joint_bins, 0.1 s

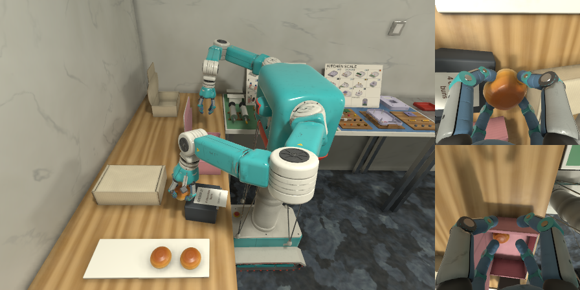R joints 90 58 -75 124 93 -81 -51, 384 -153 167, 10 6 -99, -72 70 -3, 40, tips 0 -27 124, 27 0 123, 0 26 123, -27 0 123. L joints 73 83 -74 115 84 -70 -87, 459 362 122, 23 -1 -97, 71 68 16, 43, tips 0 27 124, 29 0 123, 0 -29 123, -28 0 123. Torso joints 411. Base. Camera 369 881 692, -4 -81 -59, -100 3 3

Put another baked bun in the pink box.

128 128 128 128 128 128 128 81 128 128 128 128 128 128 128 128 128 128 128 128 131 122 129 142 123 122 148 83 128 128 128 128 128 128 128 128 128 128 128 128 128 128 128 128
